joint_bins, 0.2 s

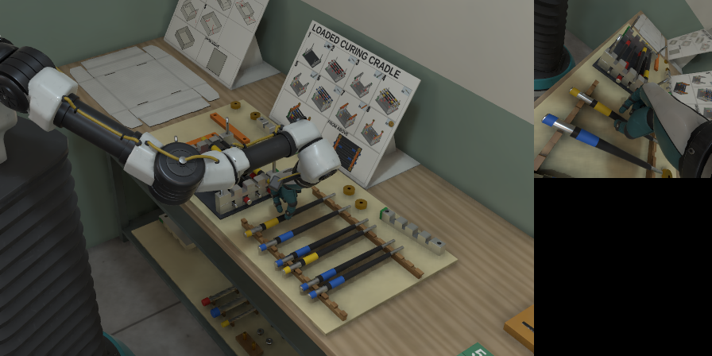R joints 13 61 65 96 -87 -89, 363 -556 48, 0 0 -100, 42 91 0, 7, tips 15 31 124, 15 62 126, 6 44 74, -10 40 66, -22 39 60. Torso joints 348. Base. Camera -828 -1203 1138, 70 41 -59, 50 -87 0

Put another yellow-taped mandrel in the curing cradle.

131 123 122 122 127 124 19 128 128 128 128 128 128 128 128 128 128 128 128 128 128 128 128 128 128 128
